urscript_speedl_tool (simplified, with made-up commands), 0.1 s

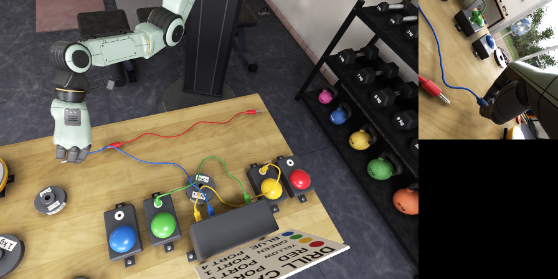R -301 622 295, -35 91 -20, 36 -6 -93, 1, tips 20 41 149, 22 68 151, 8 53 80, -13 49 72. Base. Camera 679, 10 85 51, 99 -12 0

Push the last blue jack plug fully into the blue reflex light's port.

speedl(in_tool([-0.017, 0.031, -0.080, -0.11, 0.25, 0.37]), a=5)
rq_move(255)
set_thumb([0.000, 0.000, 0.000])
set_index([0.000, 0.000, 0.000])
set_middle([0.000, 0.010, 0.002])
set_ring([0.000, 0.000, 0.000])
set_base([0.000, 0.000, 0.00])
